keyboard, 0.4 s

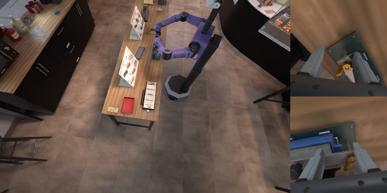R 215 1241 1478, 0 100 0, 15 0 99, 59. L 202 1242 1206, 0 100 0, -62 0 79, 59. Base. Camera 1367, 4 91 42, 100 -4 0

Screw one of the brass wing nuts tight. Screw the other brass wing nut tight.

R> d17 w14 q1 L> d2 w22 q1
